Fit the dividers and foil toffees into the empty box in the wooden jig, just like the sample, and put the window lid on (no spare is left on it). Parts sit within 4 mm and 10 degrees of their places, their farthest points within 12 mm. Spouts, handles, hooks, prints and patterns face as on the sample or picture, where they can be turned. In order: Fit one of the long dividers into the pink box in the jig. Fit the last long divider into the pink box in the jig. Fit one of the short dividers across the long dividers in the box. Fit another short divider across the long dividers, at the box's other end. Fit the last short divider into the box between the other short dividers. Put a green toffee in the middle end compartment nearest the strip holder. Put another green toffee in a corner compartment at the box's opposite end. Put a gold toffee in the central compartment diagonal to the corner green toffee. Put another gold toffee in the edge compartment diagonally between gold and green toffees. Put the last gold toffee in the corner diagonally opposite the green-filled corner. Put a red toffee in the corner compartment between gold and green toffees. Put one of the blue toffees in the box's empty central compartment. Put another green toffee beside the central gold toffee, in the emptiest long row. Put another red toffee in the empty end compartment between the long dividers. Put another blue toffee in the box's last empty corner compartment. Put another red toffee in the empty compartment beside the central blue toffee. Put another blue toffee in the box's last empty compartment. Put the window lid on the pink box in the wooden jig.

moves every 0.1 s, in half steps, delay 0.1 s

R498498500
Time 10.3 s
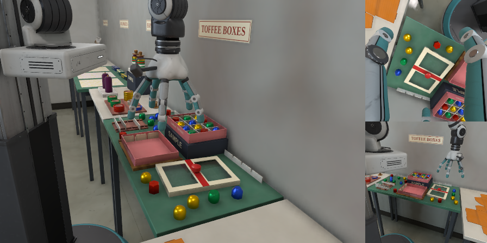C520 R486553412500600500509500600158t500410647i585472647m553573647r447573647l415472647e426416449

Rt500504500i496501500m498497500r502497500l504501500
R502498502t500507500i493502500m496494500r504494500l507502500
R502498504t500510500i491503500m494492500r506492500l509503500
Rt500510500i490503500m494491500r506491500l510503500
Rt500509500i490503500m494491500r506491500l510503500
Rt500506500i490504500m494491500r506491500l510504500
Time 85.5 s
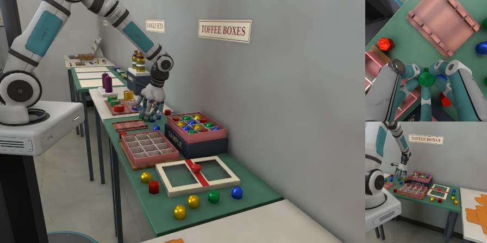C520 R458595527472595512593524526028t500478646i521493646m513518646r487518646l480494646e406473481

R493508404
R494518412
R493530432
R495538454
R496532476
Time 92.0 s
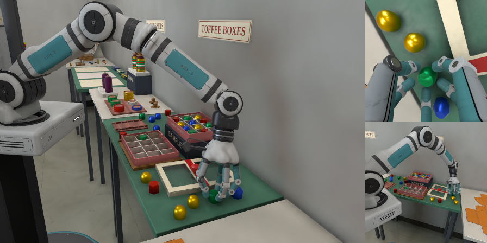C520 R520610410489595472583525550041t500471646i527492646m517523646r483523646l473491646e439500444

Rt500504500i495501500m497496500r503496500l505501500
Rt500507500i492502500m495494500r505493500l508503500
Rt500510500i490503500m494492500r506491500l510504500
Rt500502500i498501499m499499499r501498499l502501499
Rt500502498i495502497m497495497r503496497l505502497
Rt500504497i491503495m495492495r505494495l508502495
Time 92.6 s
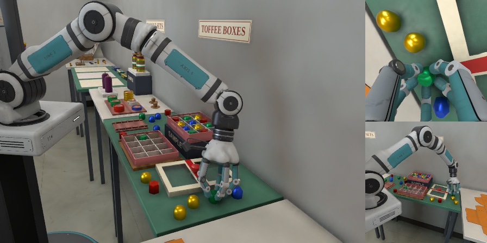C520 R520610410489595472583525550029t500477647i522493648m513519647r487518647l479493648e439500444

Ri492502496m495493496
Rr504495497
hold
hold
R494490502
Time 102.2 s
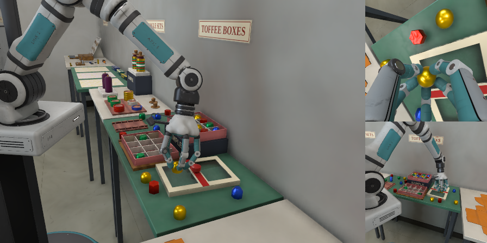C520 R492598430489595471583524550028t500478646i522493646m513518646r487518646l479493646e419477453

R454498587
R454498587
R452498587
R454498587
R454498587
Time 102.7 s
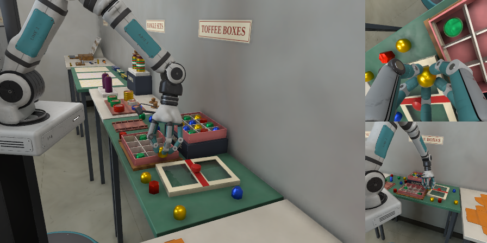C520 R479598455489595471583525550028t500478646i522493646m513518646r487518646l479493646e411472462

R454502587
R457510579
R465522569t500506497i493503496l507501496
R473526548
R484520527
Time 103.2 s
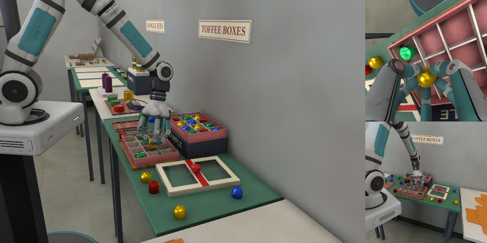C520 R469601475489595471583525550028t500478646i522493646m513518646r487518646l480493646e406471470

R493512511
R496504502
hold
hold
R498504498
R498508498t500504498i494502497m497495497r503496498l505502498
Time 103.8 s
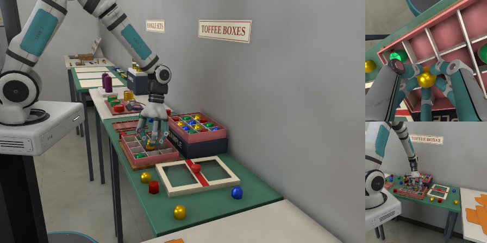C520 R467604479489595472583525550028t500478646i522493646m513518646r487518646l479493645e407472472

R498506498t500501499i498501499m499498499r501499499l502501499
Rt500499500i501500500m500501500r500501500l499500500
hold
Rt500499500i501500500m501501500r499501500
Rt500499500l499499500
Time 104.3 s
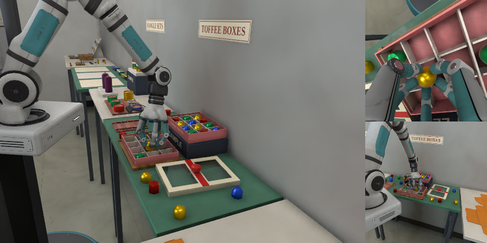C520 R467606479489595472583525550031t500477646i523493646m514520646r486519646l478493646e408472473

Rt500498500i502499500m501501500r499501500l498499500
hold
Rt500498500m501502500r499502500l498499500
Rr499502500l498500500
Rt500498500m501501500
Rt500499501i501499501l498500501
hold
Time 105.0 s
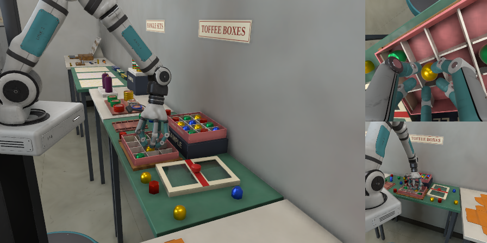C520 R467606479489595472583525550037t500473646i525492646m516522646r485522646l475492646e408472473

hold
R500490496
R501478490502502500500t500498500i501500500m501502500r499502501l499499500
R506468474504504502500
R513468453504506504500l499499500
R523478428506508504500l499500500
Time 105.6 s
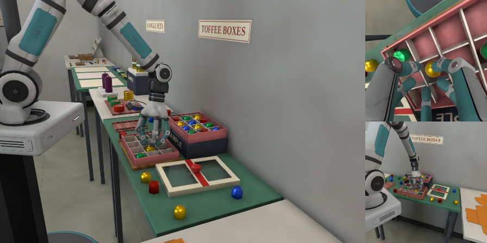C520 R468602477488596473584524549040t500472647i527491647m516523646r484523647l473491647e406471470

R530492412508510505500r499500500
R531498404510510505500
R533498403508510505500
R533498403508510505500
R533500401508512505500
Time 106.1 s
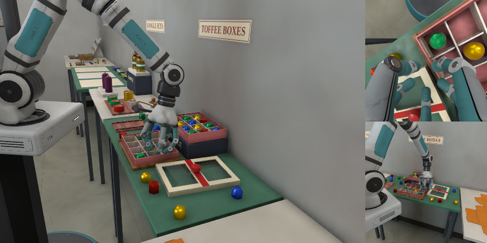C520 R476599454481597482587525544041t500471647i527491647m517524646r483523647l473491647e411472460

R531500402510512503500
R531498402510510503500
R531498402508510503500
R533500403508512503500
R533500403510512503500
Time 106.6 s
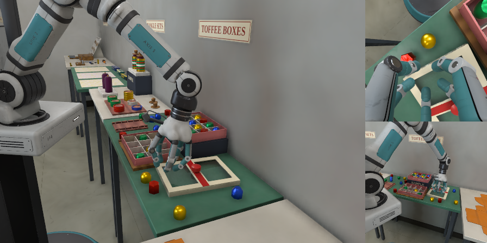C520 R486599428475597494590525537042t500471647i527491647m517524646r483523647l473491647e420479447

R533498401510510503500
R532498404510510501500
R532500406508510501500
R528502416508510501500
R521506432506508502500
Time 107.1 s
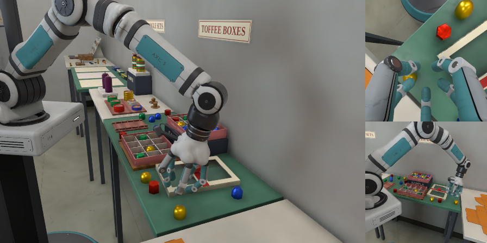C520 R495599402472596507592525530042t500471647i527491647m517524646r483523647l473491647e429491432

R513510457504506502500
R507512480
R501508492
hold
hold
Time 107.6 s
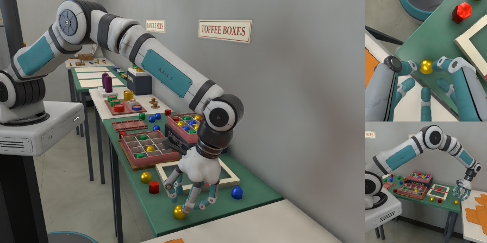C520 R499602391471595512593525526042t500471647i527491647m517524646r483523647l473491647e433500425

hold
hold
R498498502
hold
R498498502
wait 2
R494510502
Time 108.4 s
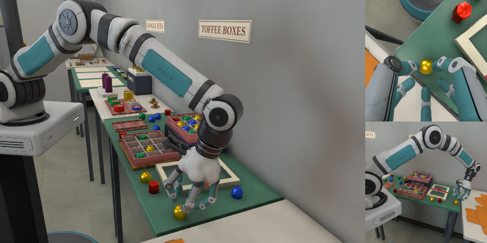C520 R499602391471595511593525526042t500471647i527491647m517524646r483523647l473491647e433500425

R490524505
R486534505
R486536505
R488528503
R492516503
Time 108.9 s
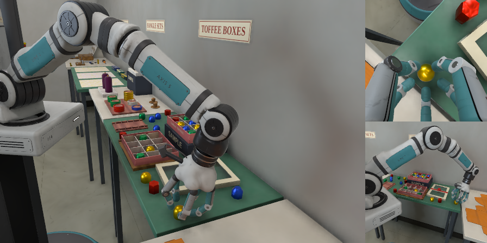C520 R497608392471595511593525526042t500471647i527491647m517524646r483523647l473491647e434501425

R496506502
hold
hold
R498498500t500502500i498500500m499499500r502498500l502501500
Rt500506500i494502500m497496500r504495500l505502500
Rt500509500i491503500m495493500r506493500l508503500
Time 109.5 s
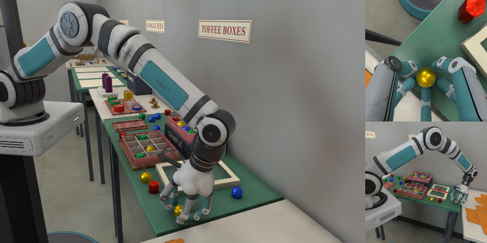C520 R496612393471595511593525526040t500472647i527491647m516523646r483523647l473491647e434501425

Rt500511500i490503500m494491500r505493500l510503500
Rt500503500i494502500m497496500r502497500l505501500
Rt500503498i496501497m499498498r503496497l503501498
Rt500506496i491503494m496494495r506492494l508502495
Rt500508495i489503493m494491494r507490493l511503493
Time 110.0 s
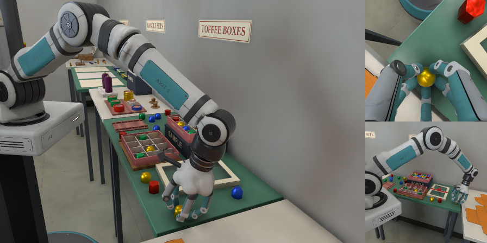C520 R496611393471595511593525526030t500478648i521493648m513519648r486519648l478493648e434501425

Rr507490495l510503495
Ri490503495m495492496r506491495
Rt500507497
hold
hold
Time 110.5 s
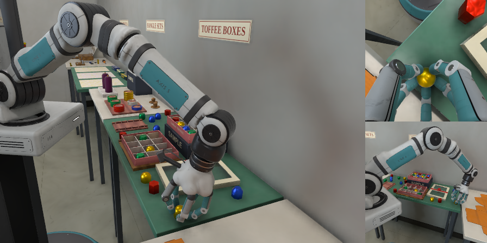C520 R496612393471595511593525526028t500478646i521493647m513518646r487518647l479494646e434501424

R494488506
R489474517
R479452540
R468440562
R459448581
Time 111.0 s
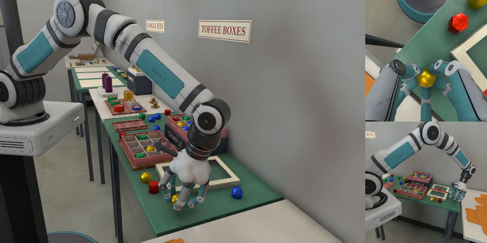C520 R493605399472595511593525526028t500478647i521493647m513518646r487518647l479494646e431496427

R452466593
R451484598
R452494595502500500500
R452498595
R450498596
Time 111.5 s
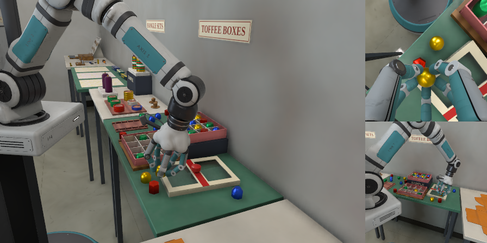C520 R480599424472595511593524526028t500478647i521493647m513518646r487518647l479494646e420480440

R450498596
R450498596
R452498595
R452498595
R450498596
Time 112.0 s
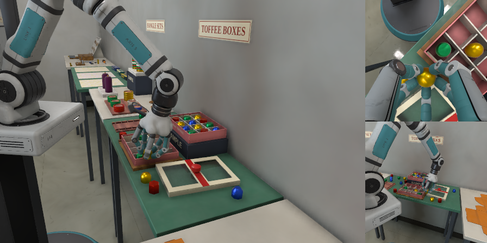C520 R467599451472595511593524526028t500478647i521493647m513518646r487518647l479494646e410472452

R450498596
R452498593
R452500591
R458512583
R465522571
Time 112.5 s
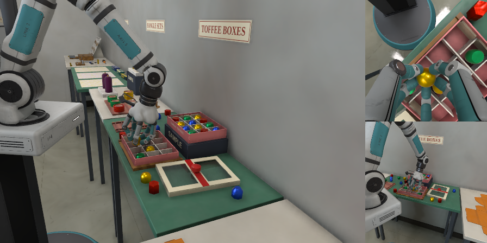C520 R454599477472595511593524526028t500478647i521493647m513518646r487518647l479494646e401467461

R475524546
R485518521
R494510504
hold
R500498498
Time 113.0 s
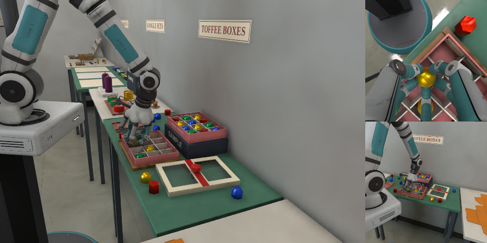C520 R450604486472595511593525526028t500478647i521493647m513518646r487518647l479494646e402468465

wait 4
R498498496
hold
hold
hold
R498506498
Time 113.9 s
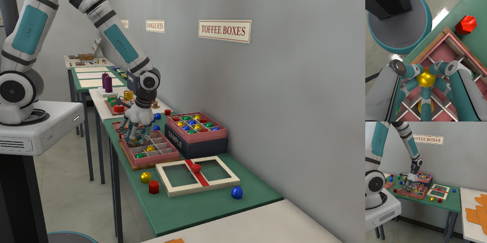C520 R450604486472595512593524526028t500478647i521493647m513518646r487518647l479494646e402468465

R498510498t500505498i493502497m495494497r504494497l507502497
R498508498t500502499i498501499m498498499r502498499l503501499
Rt500499500i501500500m500501500r500501500l499500500
hold
Rt500499500m501500500r499500500
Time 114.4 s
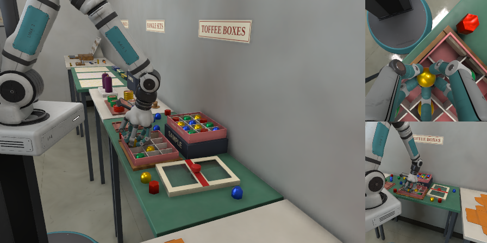C520 R450606486472595512593525526030t500478647i522493647m513519647r487519647l478493647e403469465

Rt500498500i501499499m501500499r499500499l499499499
Rt500496500i503499499m502502499r498502499l497499499
R498498498t500495500i504498499m502503499r498503499l496498499
Rt500495500i503499500l497499500
Rt500498500m501501500
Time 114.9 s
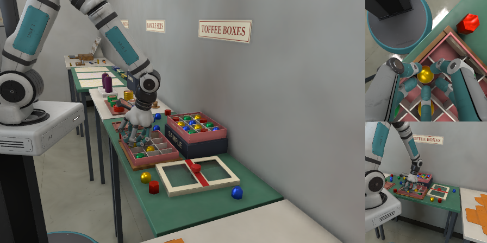C520 R450606486472595512593525526036t500474646i524492646m515521646r485521646l475492646e403469465

Rm500500501
Rt500501500
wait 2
R498490498500502500500
R500484498500504498500
R502486498502512494500
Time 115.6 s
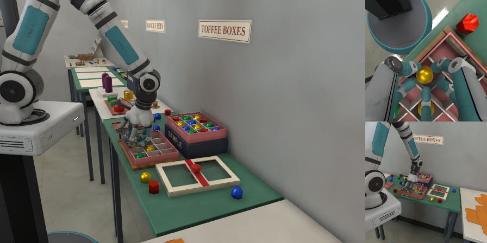C520 R450605486472595512593525526039t500473646i526492646m516522647r484523646l474492646e402468465

R502492496505520492500
R502496496505526490500
R504498496505530486500
R504498498505532484500
R504498498505532486500
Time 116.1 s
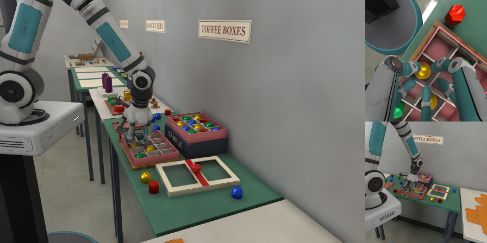C520 R451604486483597519599515508039t500473646i526492646m516522647r484523646l474492646e396466462

R502498498503528488500
R502500498501524490500
R500504498501514492500
R500508498500506496500
R500508498
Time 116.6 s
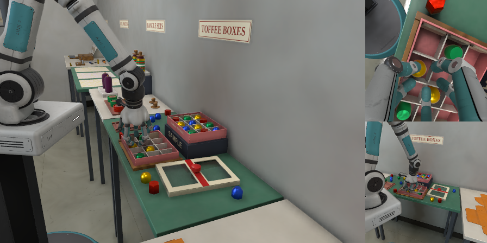C520 R453604486499597524599505485039t500473646i526492646m516522647r484523646l474492646e390464461

R500506498
R498502500
R498500504
R498498504
R498498504
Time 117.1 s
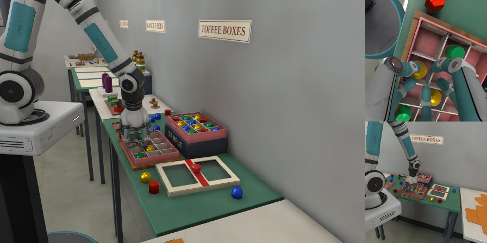C520 R453606486499597523599505484039t500473646i526492646m516522647r484523646l474492646e392464461

hold
R500496498
R500488496
R498482496
R498486496
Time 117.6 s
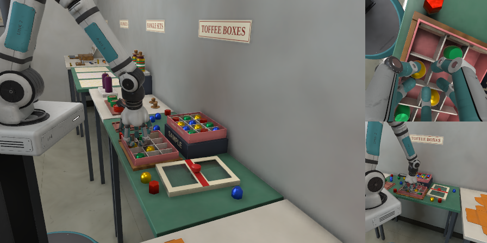C520 R453605487499597523599505484039t500473646i526492646m516522647r484523646l474492646e391464461

hold
hold
hold
R500490494502502500500t500498500i502499500m501501500r499501500l499499500
R501480486500506500500
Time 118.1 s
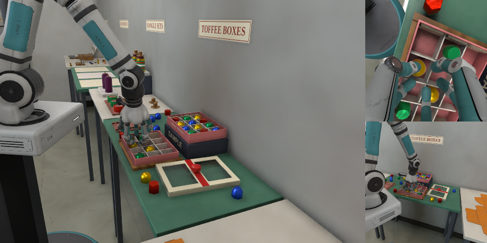C520 R453603486499597524599505484039t500473646i526492646m516522647r484523646l474492646e389464461

R506478468500514502500
R511484451500520506500
R516492437501528508500
R519498427501532508500
R521498420501532508500
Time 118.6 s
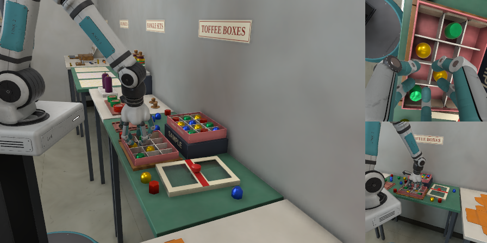C520 R456599476499597524595508469042t500471646i528491646m517523647r483524646l473491646e387463458

R519498421501534508500
R519500423501534508500
R519500423503534508500
R519500421502534506500
R519500423502532506500
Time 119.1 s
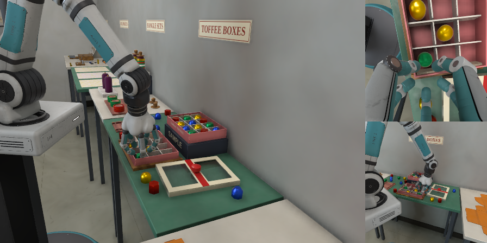C520 R462599453500596527577517438042t500471646i528491646m517523647r483524646l473491646e393465452

R519498423503532508500
R519498425505534508500
R515502433504530506500
R512506443502524504500
R508510463500516502500
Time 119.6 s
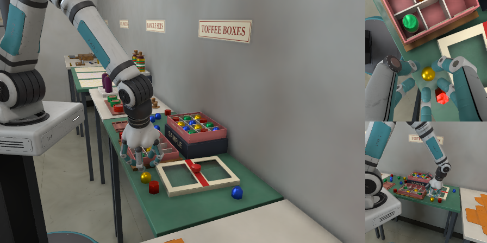C520 R467600433502595530554524420042t500471646i528491646m517523647r483524646l473491646e399468444

R503514482500508500500
hold
R500502498500500500500
R498498500
hold
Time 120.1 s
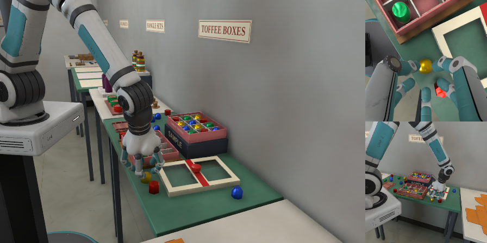C520 R468602430503595531549525417042t500471646i528491646m517523647r483524646l473491646e402469441

hold
hold
R498512504
R497526508
R497534512
R497536512
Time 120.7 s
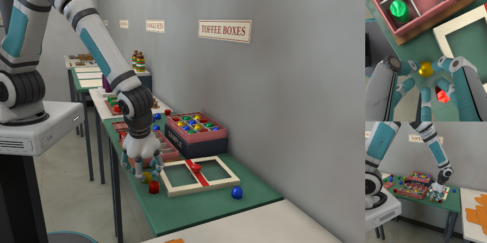C520 R468606431503595531550525417042t500471646i528491646m517523647r483524646l473491646e403470440

R499528510
R498516506
R498506502
hold
hold
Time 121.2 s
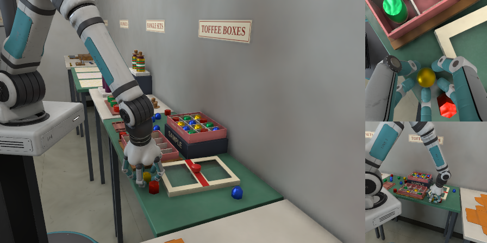C520 R468611433503595531550525417042t500471646i528491646m517523647r483524646l473491646e408472440

Rt500501500i499501500m499498500r500499500l501500500
Rt500505500i496502500m497495500r503496500l504501500
Rt500508500i493503500m495493500r505493500l507503500
Rt500511500i490503500m493491500r506491500l510504500
Rt500505500i490503500m496495499r504494500l509503500
Rt500499500i498500500m500500499r500500499l499500500
Rt500504497i496501497m496494496r503495496l505502496
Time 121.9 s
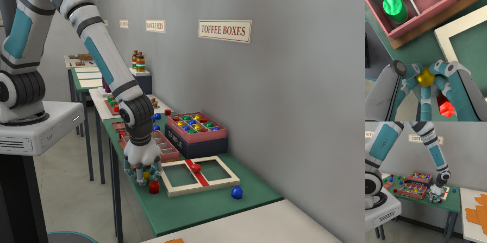C520 R468611433503595531550525417029t500477648i521493648m513518648r486519648l478493648e407472440

Rt500508496i492502494m493490494r506491494l510503494
hold
Rr506492496
hold
Rm493492496
hold
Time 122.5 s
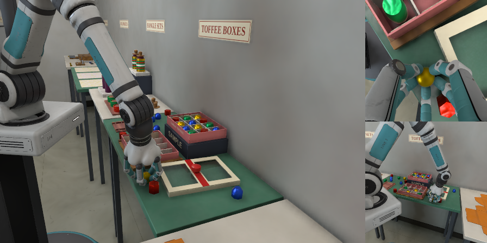C520 R468611433503595531550525417027t500478647i521493646m513517647r487518646l479493646e408473439

hold
R498490504
R497478514500502500500
R499456538500504500500
R498442564500506500500
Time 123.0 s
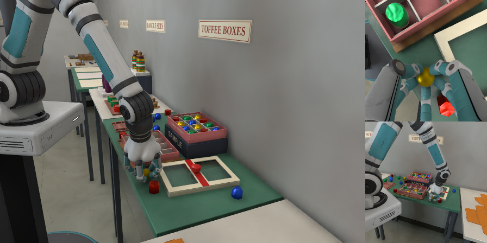C520 R468608435504595530549525416027t500478647i521493646m512517647r487518646l479493646e406471441

R498448586500508500500
R499464598500510500500
R499480602502510500500
R499492600502510500500
R499498600502510500500
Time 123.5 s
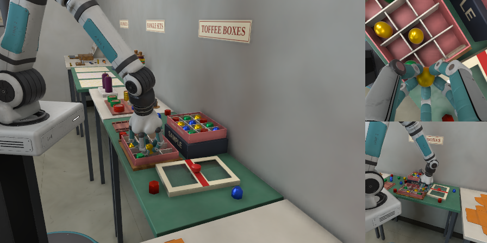C520 R468598460506595529541524412027t500478647i521493646m512517647r487518646l479493646e395465452

R499500602502510500500
R499498602502510498500
R499498600502510498500
R499498600502510500500
R501502598502510500500
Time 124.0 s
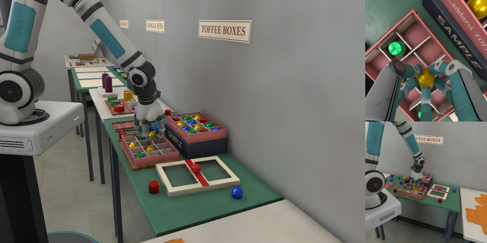C520 R468598489509595529533524409027t500478647i521493646m512517647r487518646l479493646e393465460

R500514588502510500500
R499526572502508500500
R499526544
R499518520
R498508506
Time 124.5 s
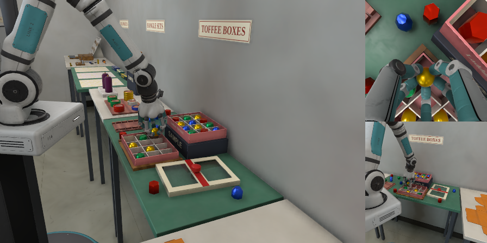C520 R469603507511595528527525407027t500478647i521493646m512517647r487518646l479493646e398467468

R498500500500502500500
hold
hold
R498504498
R498510500t500506498i494501498m495493496r504494497l507503497
